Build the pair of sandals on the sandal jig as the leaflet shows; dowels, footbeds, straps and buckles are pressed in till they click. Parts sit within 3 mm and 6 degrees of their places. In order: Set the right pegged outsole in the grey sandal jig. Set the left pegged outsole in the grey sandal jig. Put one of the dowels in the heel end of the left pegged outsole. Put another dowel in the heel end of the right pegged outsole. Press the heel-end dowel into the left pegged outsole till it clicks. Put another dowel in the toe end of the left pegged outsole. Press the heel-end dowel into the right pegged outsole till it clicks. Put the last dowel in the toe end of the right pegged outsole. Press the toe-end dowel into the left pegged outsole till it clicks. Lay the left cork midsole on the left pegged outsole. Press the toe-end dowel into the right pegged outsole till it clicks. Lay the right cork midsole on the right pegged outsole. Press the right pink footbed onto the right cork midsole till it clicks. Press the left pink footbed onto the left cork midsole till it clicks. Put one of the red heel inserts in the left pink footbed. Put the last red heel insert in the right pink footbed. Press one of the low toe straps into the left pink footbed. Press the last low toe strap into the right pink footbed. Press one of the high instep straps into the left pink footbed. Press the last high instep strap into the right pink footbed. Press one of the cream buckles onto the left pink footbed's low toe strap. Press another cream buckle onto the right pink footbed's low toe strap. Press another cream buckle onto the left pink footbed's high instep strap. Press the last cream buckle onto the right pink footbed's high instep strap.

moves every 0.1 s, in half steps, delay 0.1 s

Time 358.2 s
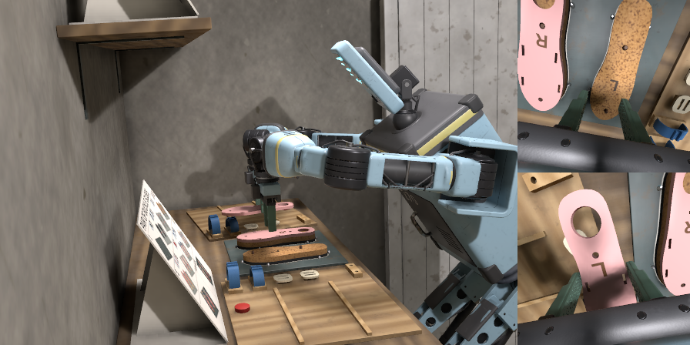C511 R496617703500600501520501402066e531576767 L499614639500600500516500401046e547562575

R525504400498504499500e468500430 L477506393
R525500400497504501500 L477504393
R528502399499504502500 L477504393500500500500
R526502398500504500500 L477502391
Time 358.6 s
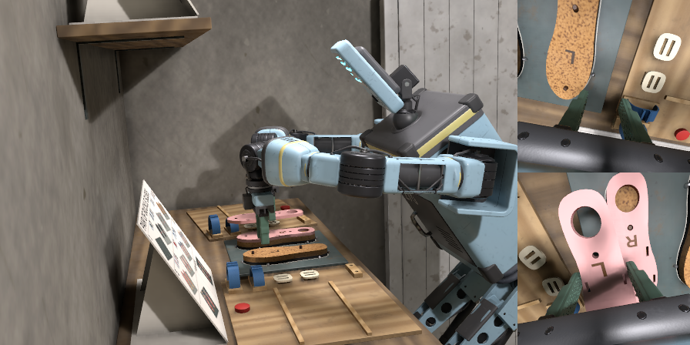C511 R502618681500600500517500401066e525576751 L494615615500600500516499401046e552564562

R526502398500504500500 L477502391e527504458
R526502398 L476504392500502500500e524500466
R526504398499502502500 L476504392
R527506401498502499500e498494409 L476504392
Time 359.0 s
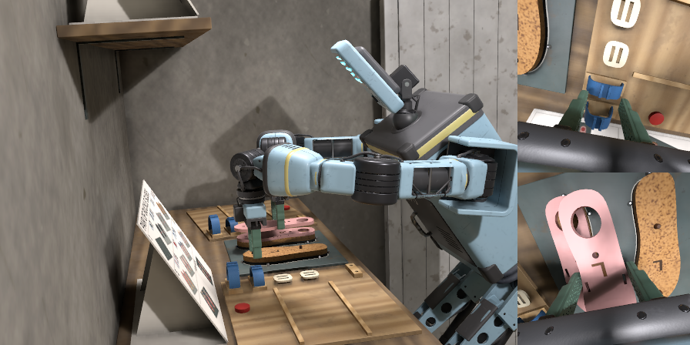C511 R507618661500600501515501401066e522576736 L489616595500600500515500401046e556565556

R525512412498502499500 L476506392
R520516427 L477510393
R511520457 L480516407
R503520481 L483522426
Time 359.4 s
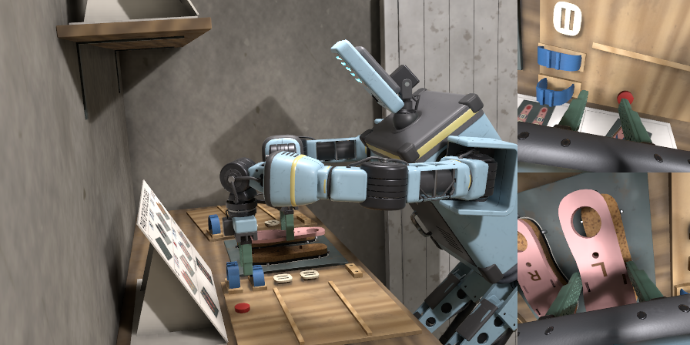C511 R512621642500600500513500401066e522576718 L484617571501600500515500401046e559567552

R500514496 L489526458
L495526485e500506500
L499516497
hold
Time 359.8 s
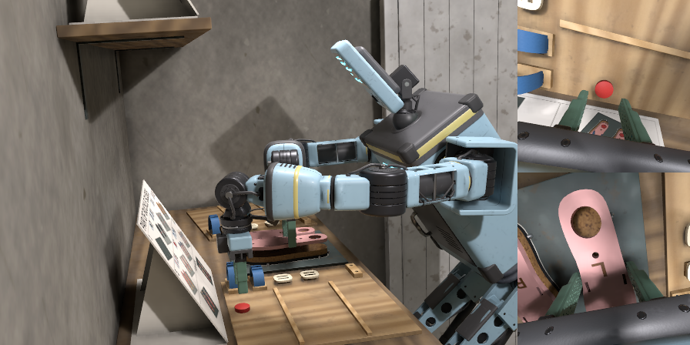C511 R513624640500600500513500401066e522577716 L482623561501600500515500401046e558570552

hold
hold
R500506500500502500500 L500508500
R499510502 L500520500
R499512502 L498534499
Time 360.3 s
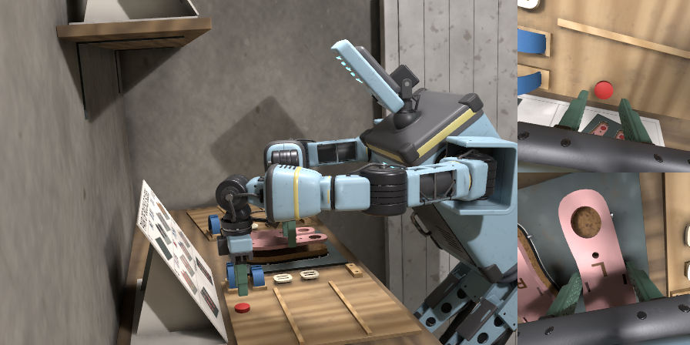C511 R513625640500600500513500401066e522578716 L482624561501600500515499401046e558571552

R498512499 L498542499
R498512499 L499538502
R500510500 L499526502
R502510501 L500512500
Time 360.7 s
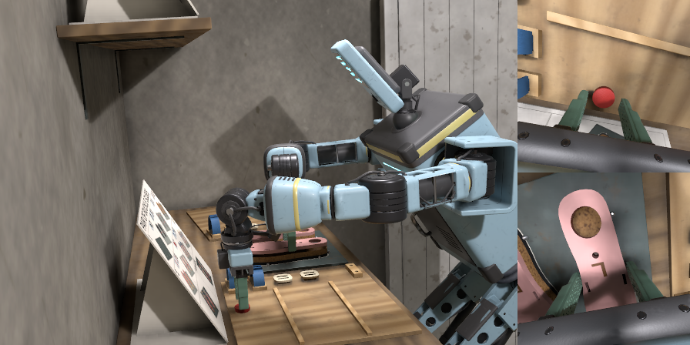C511 R512627640500600500513500401066e522579716 L481632561501600500515500401046e558575552

R500512500 L500504500
R500508500
hold
L500500500499500502478
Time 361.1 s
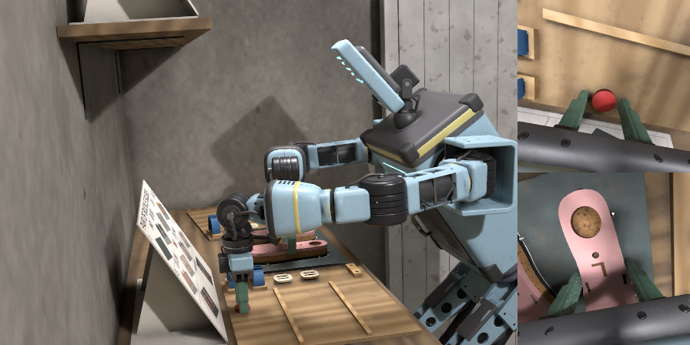C511 R512628640500600500513500401066e522580716 L482633561501600500515500401046e558575552

hold
L500500500500500500500
L500500500
hold
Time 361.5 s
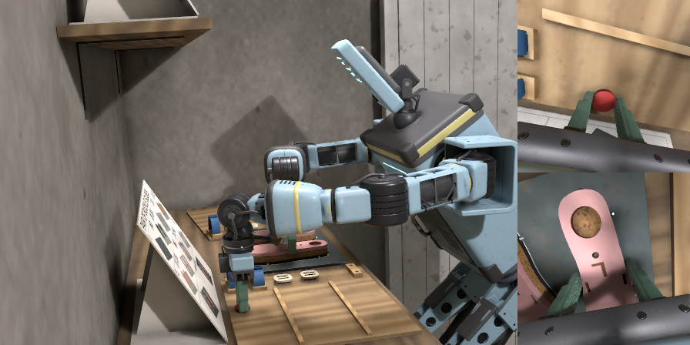C511 R512628640500600500513500401066e522580716 L482633561500600499515499401032e558575551

L498500499500500500492
hold
L500500500
hold
R500506500 L500498500
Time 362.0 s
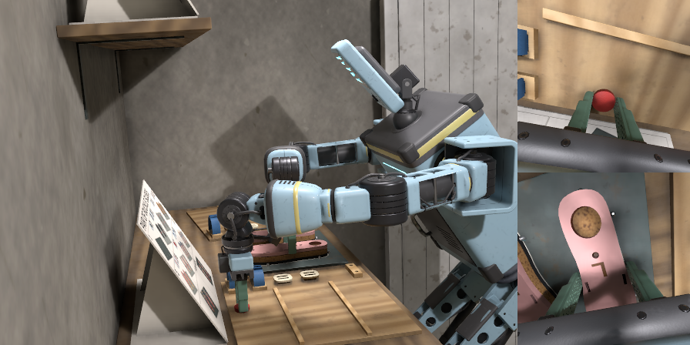C511 R512628640500600500513500401066e522580716 L482633561500600499515499401032e559575551

R500516500 L499488502
R501526503 L502476504
R501534503 L506460513
R500540504 L513450525e511470490
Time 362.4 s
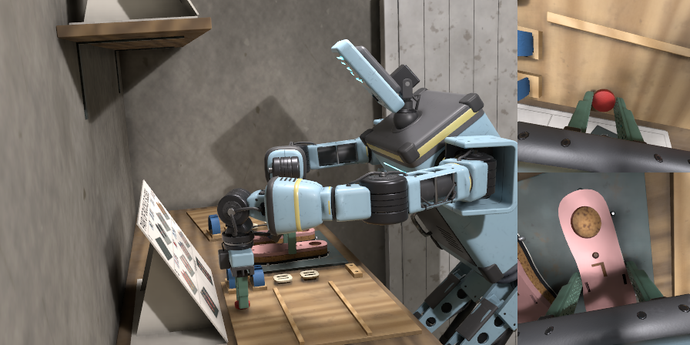C511 R512629640499600499512499401066e522580717 L482629562500600499515499401032e559573551

L527450548e514468485
R500536504 L536462567e518478483
R501526503 L540476575e517484485
R499516502 L538488574
